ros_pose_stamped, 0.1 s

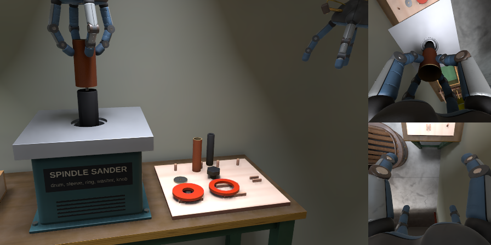R 673 -77 383, 2 11 -99, 81 -59 -5, 195, tips 0 -110 179, 109 0 179, 0 109 179, -109 0 179. L 578 681 417, 0 0 -100, -87 -50 0, 49, tips 0 35 178, 34 0 178, 0 -34 178, -34 0 178. Base. Camera -255 510 475, 95 -10 -29, -10 -99 2
right_pose: {position: {x: 0.6734, y: -0.0774, z: 0.3827}, orientation: {x: -0.891, y: -0.451, z: -0.031, w: 0.044}}
right_gripper: {position: 0.1954}
right_thumb: {thumb_x: 0.0000, thumb_y: -0.1096, thumb_z: 0.1789}
right_index: {index_x: 0.1094, index_y: 0.0000, index_z: 0.1790}
right_middle: {middle_x: 0.0000, middle_y: 0.1094, middle_z: 0.1790}
right_ring: {ring_x: -0.1094, ring_y: 0.0000, ring_z: 0.1790}
left_pose: {position: {x: 0.5784, y: 0.6813, z: 0.4172}, orientation: {x: 0.865, y: -0.501, z: 0.000, w: 0.003}}
left_gripper: {position: 0.0489}
left_thumb: {thumb_x: 0.0000, thumb_y: 0.0346, thumb_z: 0.1778}
left_index: {index_x: 0.0338, index_y: -0.0002, index_z: 0.1783}
left_middle: {middle_x: -0.0002, middle_y: -0.0338, middle_z: 0.1784}
left_ring: {ring_x: -0.0338, ring_y: 0.0001, ring_z: 0.1782}
base: {forward: 0.0000, left: 0.0000, turn_left: 0.000}

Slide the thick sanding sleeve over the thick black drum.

left_pose: {position: {x: 0.5789, y: 0.6811, z: 0.4089}, orientation: {x: 0.865, y: -0.501, z: 0.003, w: 0.006}}
left_gripper: {position: 0.0341}
left_thumb: {thumb_x: 0.0000, thumb_y: 0.0265, thumb_z: 0.1747}
left_index: {index_x: 0.0203, index_y: 0.0000, index_z: 0.1727}
left_middle: {middle_x: -0.0003, middle_y: -0.0201, middle_z: 0.1728}
left_ring: {ring_x: -0.0208, ring_y: -0.0005, ring_z: 0.1724}
base: {forward: 0.0001, left: 0.0000, turn_left: 0.000}
